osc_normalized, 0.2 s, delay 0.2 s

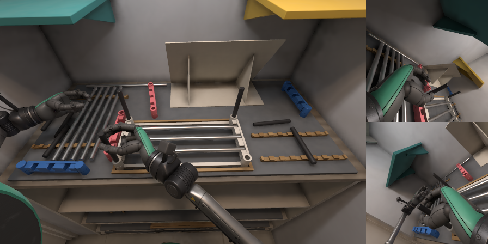R 311 283 163, -26 97 1, 97 26 2, 27, tips 15 26 124, 24 68 125, 6 68 125, -10 41 64, -21 39 58. L 438 452 155, 18 -98 0, -98 -18 8, 27, tips 15 -26 125, 24 -68 125, 6 -68 126, -10 -40 66, -21 -39 59. Base. Head 14 43. Camera 108 21 502, 66 18 -73, 25 -97 -2

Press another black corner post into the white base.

[0.128, -0.263, -0.001, -0.169, -0.042, 0.045, 0.44, 0.000, 0.000, 0.000, 0.000, 0.000, 0.000, 0.000, 0.000, 0.000, 0.000, 0.000, 0.000, 0.000, 0.000, 0.000, 0.000, 0.000, 0.000, 0.000, 0.000, 0.000, 0.44, 0.000, 0.000, 0.000, 0.000, 0.000, 0.000, 0.000, 0.000, 0.000, 0.000, 0.000, 0.000, 0.000, 0.000, 0.000, 0.000, 0.000, 0.000, 0.000, 0.000]
